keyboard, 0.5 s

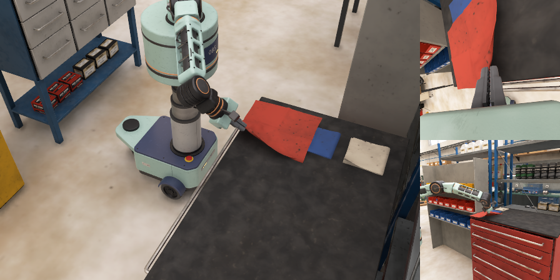R 106 967 1040, 70 71 7, -42 48 -77, 2. Camera 2025, -1 70 72, 100 1 0

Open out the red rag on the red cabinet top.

> a6 f29 s4 x2
